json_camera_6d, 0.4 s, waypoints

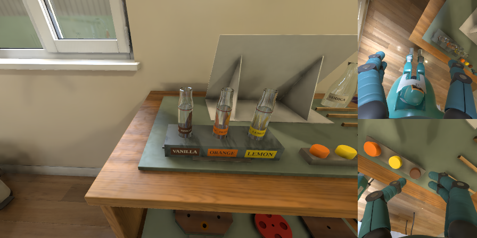R 459 27 311, -1 85 53, 85 -27 45, 45, tips 0 -32 145, 12 30 146, -12 31 147. L -131 -238 108, 0 85 52, 89 -23 39, 126, tips 0 75 145, 12 -74 147, -12 -74 147. Base. Head -27 31. Camera 280, 0 -86 -51
{"right": {"position": [0.459, 0.027, 0.311], "rotation": [-0.523, -0.453, 0.722, 0.852, -0.267, 0.450], "gripper": 0.045, "thumb": [0.000, -0.032, 0.145], "index": [0.012, 0.030, 0.146], "middle": [-0.012, 0.031, 0.147]}, "left": {"position": [-0.131, -0.238, 0.108], "rotation": [-0.454, -0.465, 0.760, 0.891, -0.235, 0.388], "gripper": 0.126, "thumb": [0.000, 0.075, 0.145], "index": [0.012, -0.074, 0.147], "middle": [-0.012, -0.074, 0.147]}, "base": [0.000, 0.000, 0.000], "head": [-0.470, 0.542]}

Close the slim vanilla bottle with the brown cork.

{"right": {"position": [0.459, 0.027, 0.313], "rotation": [-0.524, -0.453, 0.722, 0.852, -0.266, 0.451], "gripper": 0.046, "thumb": [0.000, -0.032, 0.145], "index": [0.012, 0.031, 0.147], "middle": [-0.012, 0.031, 0.147]}, "left": {"position": [-0.131, -0.238, 0.110], "rotation": [-0.454, -0.464, 0.761, 0.891, -0.232, 0.390], "gripper": 0.126, "thumb": [0.000, 0.075, 0.145], "index": [0.012, -0.074, 0.147], "middle": [-0.012, -0.074, 0.147]}, "base": [0.000, -0.001, 0.003], "head": [-0.471, 0.541]}
